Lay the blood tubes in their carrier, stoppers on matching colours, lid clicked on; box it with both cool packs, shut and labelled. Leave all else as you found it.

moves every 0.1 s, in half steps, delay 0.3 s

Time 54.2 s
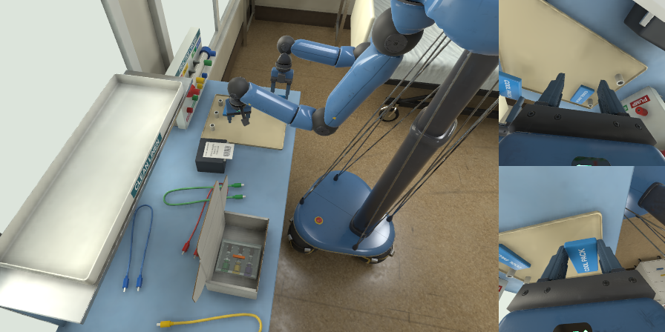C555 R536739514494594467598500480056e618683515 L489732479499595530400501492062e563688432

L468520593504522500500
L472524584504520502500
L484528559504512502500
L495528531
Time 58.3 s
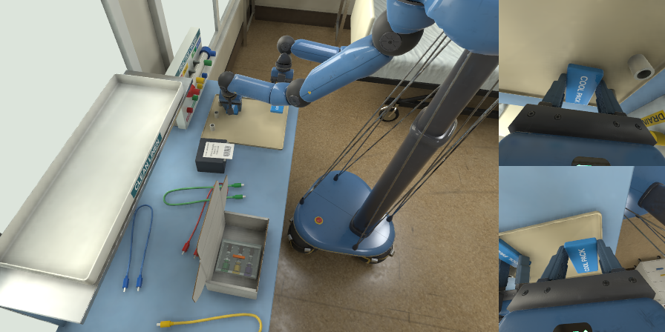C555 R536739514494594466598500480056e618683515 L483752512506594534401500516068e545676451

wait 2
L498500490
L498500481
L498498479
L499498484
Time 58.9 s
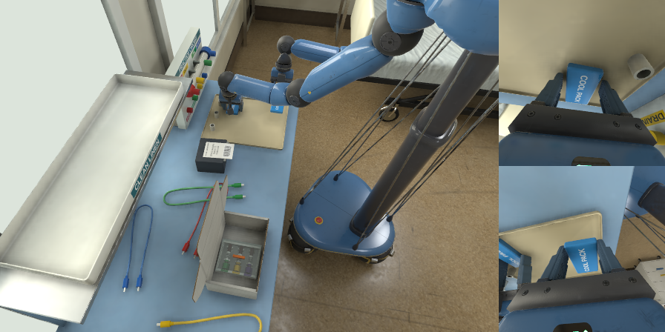C555 R536739514494594466598500480056e618683515 L483752511506594534401500516068e545676450

L498500490
hold
hold
L500498500499500502483
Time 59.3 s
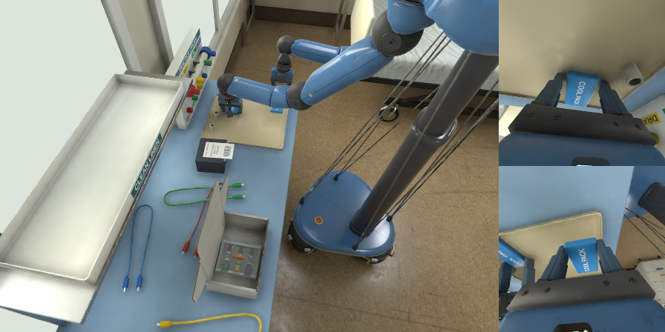C555 R536739514494594466598500480056e618683515 L483752508506594534401500516068e546677448

hold
hold
hold
hold
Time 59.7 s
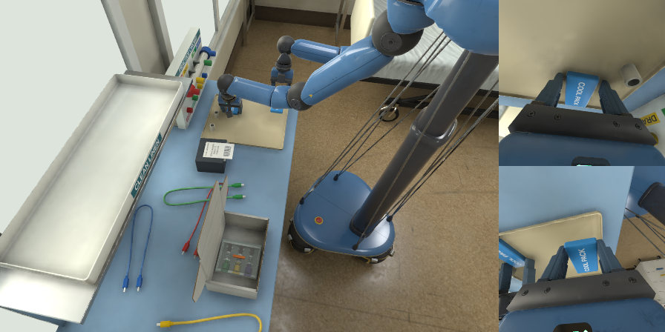C555 R536739514494594466598500480056e618683515 L482752508505594533401500516065e546677448

hold
L500500500500500500494
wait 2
R499494506500510500500 L500480500
R499490511500520500500 L502458501
R502484514499530502500 L509442500500496500500
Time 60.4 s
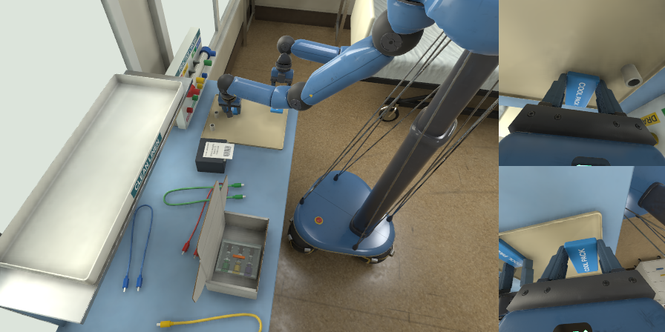C555 R536739514493594467598500479056e618683515 L483751508505594533401500516055e546677448

R503480517499534502500 L517432497501490498500
R502480519500536500500 L531436495501482498500
R500480520500538500500 L545444492500472500500
R500480520500538500500 L554450492500466500500
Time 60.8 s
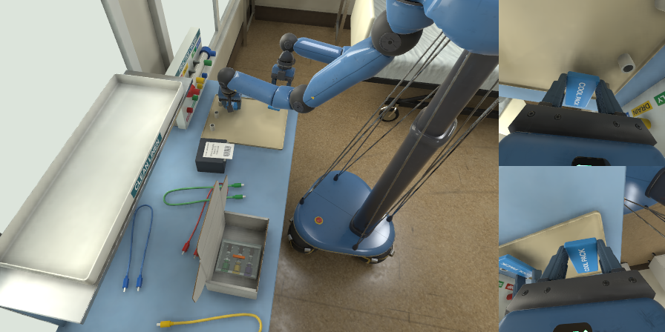C555 R536736518485594469590500457056e622685515 L485738507503594534400500510055e550680446

R502480521500536500500 L557452491501464498500
R502480521500536500500 L557452491501464498500
R502480521500538500500 L557452491500464500500
R502482521500538500500 L558452489500464500500
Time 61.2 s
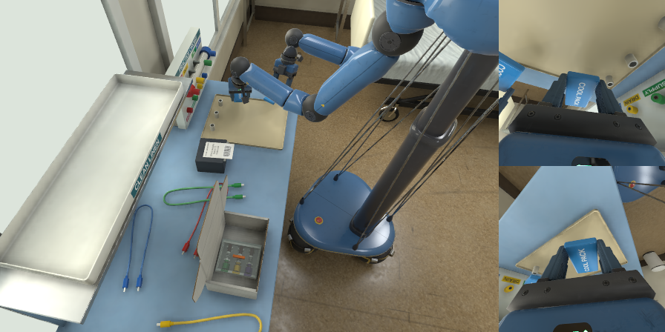C555 R536732522477594474575500433056e626686515 L496727505495594534401500484055e562687441

R502480521500536500500 L558452489500464500500
R502480521500536500500 L556452488500464500500
R503480521500538500500 L555454490501464498500
R503480521500538500500 L551458490501468498500
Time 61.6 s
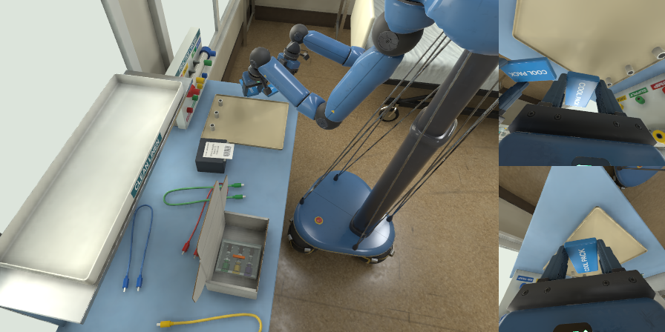C555 R536728526472594481556500417056e628687514 L508718503486594531408499461055e573690436

R502480523500536500500 L542464491500472500500
R502480521500536500500 L529476494500480500500
R502480521500536500500 L519486498500490500500
R503482521500536500500 L507492499500496500500
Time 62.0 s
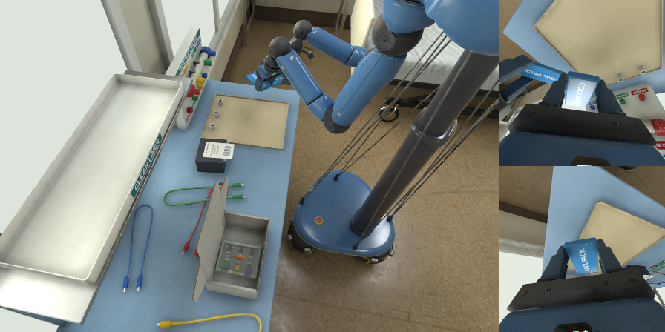C555 R537723532467594491526500404056e630688514 L519708501478594527422500438055e579692434

R503482521500538500500
R503480521500538500500
R503480521500536500500
R503480521502536501500
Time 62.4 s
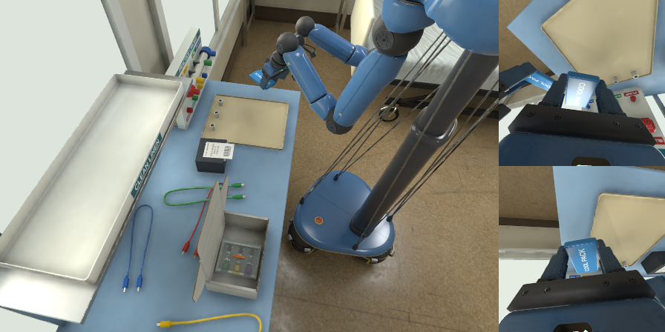C555 R538720536466594499501500400056e631688514 L521707501478594526424500435055e580692434

R505480522502536501500
R505480522500536500500
R503480521500538500500
R504480520500538500500
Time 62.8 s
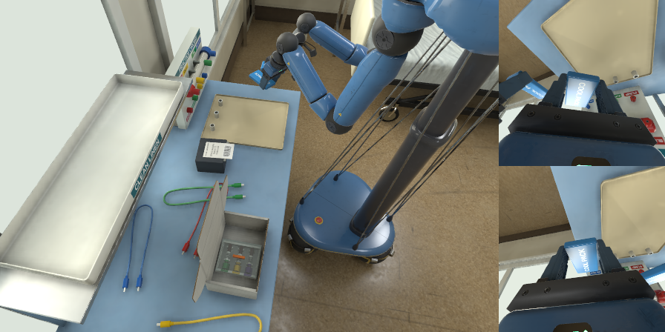C555 R538716541467594509474500404056e630688514 L521707501478594526424500435055e580692434

R506480520500536500500
R506480520500536500500
R506480520500536500500
R505482518500532500500
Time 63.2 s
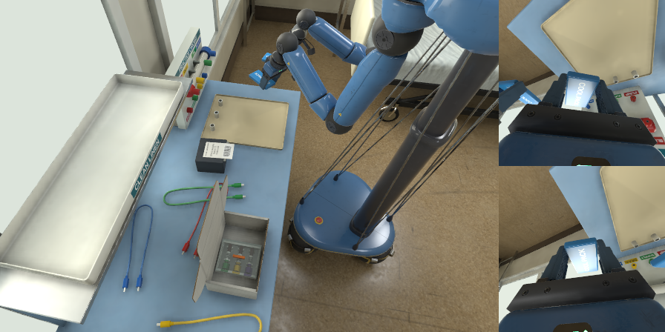C555 R539711545471594518447500415056e627687514 L521707501478594526424500435055e580692434

R504486515500528500500
R504490511502520501500
R504492506502512501500
hold
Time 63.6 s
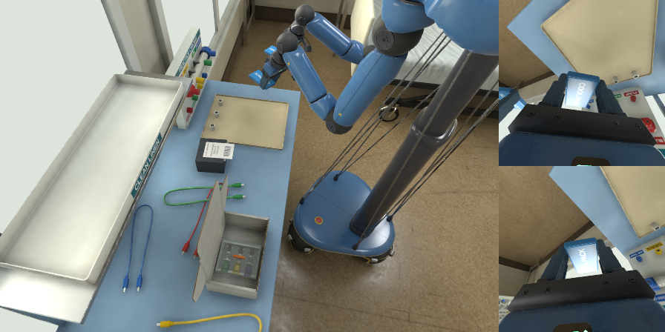C555 R540708550476594524428500431056e624686515 L521707501478594526424500435055e580692434

R500498500
hold
R500500500500500500500
hold
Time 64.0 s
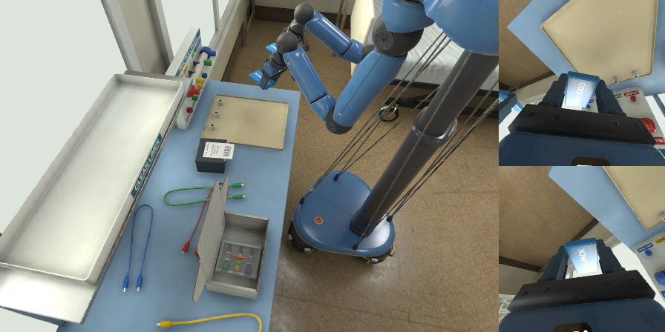C555 R541707550477594526424500435056e624685515 L521707501478594526424500435055e580692434

B499503503
B496507507
B493512512
B491516517
B488521521
B485525525
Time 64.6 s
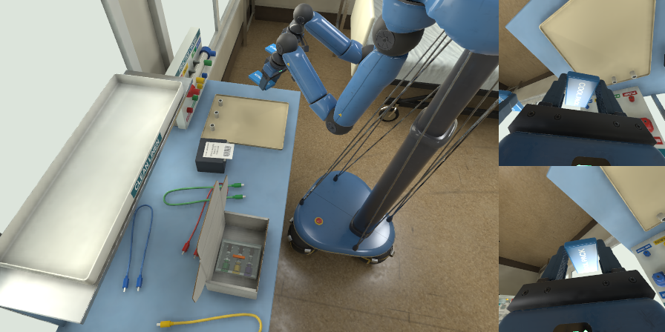C555 R539707548477594525425500434056e622685512 L520707498477594525425499434055e580692429

B483529530
B482532534
B480535537
B478537539
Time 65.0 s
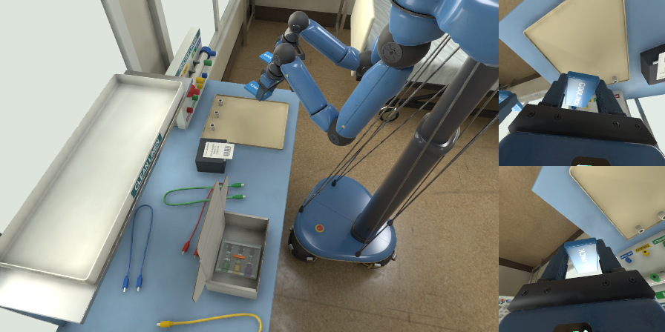C555 R531707529475594524430500429056e615685498 L515707477476594524430500429055e579692413

B476540542
B475542544
L503498497 B474543546
B473544547
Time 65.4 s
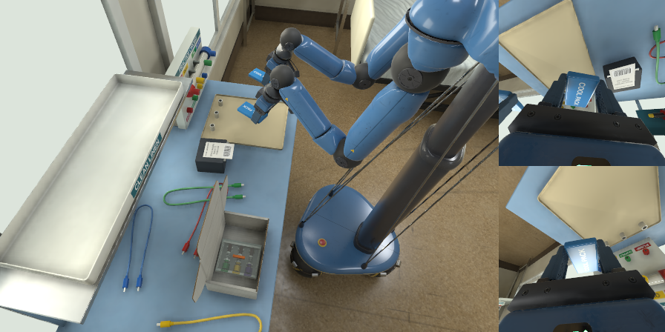C555 R518707493473594520440500420056e607685476 L510707440473594520440500420055e582692387

B473545547
B474544546
B474543546
B474542545
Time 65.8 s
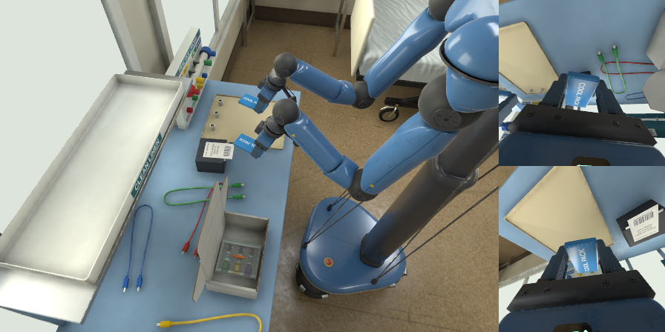C555 R511707457470594517450500413056e601685448 L510707404470594517450500413055e589692356

B475541543
B477539541
B479536539
B481533535
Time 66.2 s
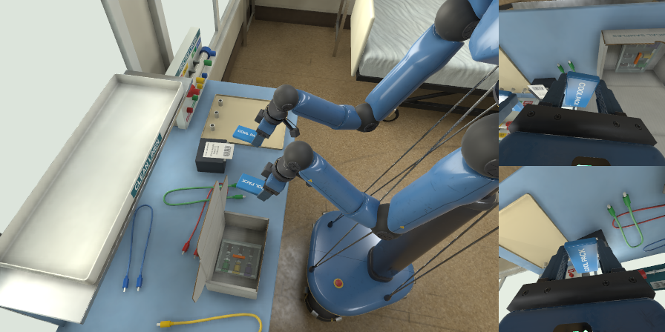C555 R509707412468594512464500407056e599685421 L516707359468594512464500407055e600692329

B482530531
B485527528
B487523524
R501498503 B490518519
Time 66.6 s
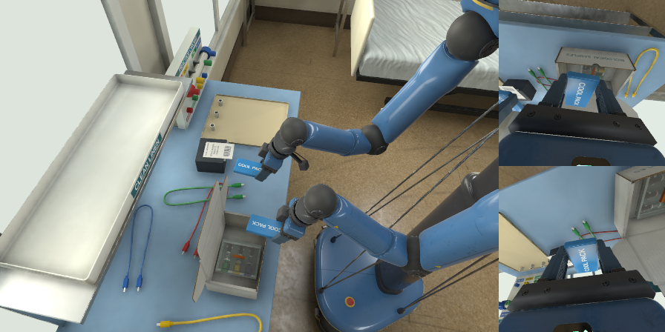C555 R512707381467594509475500403056e600685400 L524707329467594509475500403055e611692308

B492513514
B495509509
B498505504
hold
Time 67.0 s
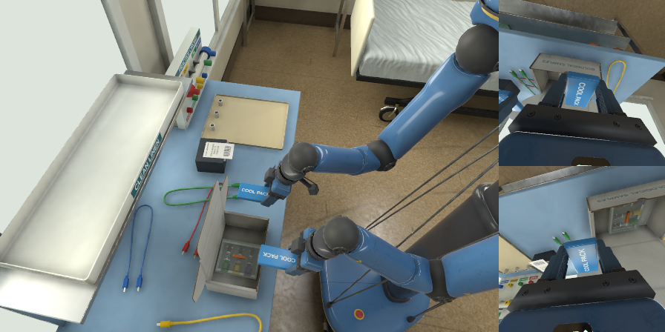C555 R515707365466594507480500402056e602685388 L530707313466594507480500402055e618692297

hold
hold
hold
hold
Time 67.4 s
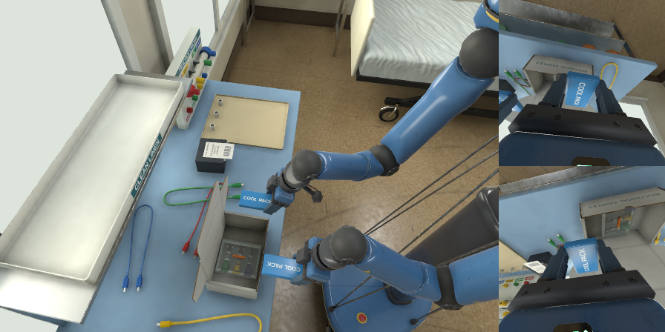C555 R515707362466594506482500402056e602685386 L531707311466594506481500402055e619692295

hold
R500504500e500506500 L500504500e500506500
R500520500e500520500 L500520500e500520500
R499536502e502536501 L500536500e502536501
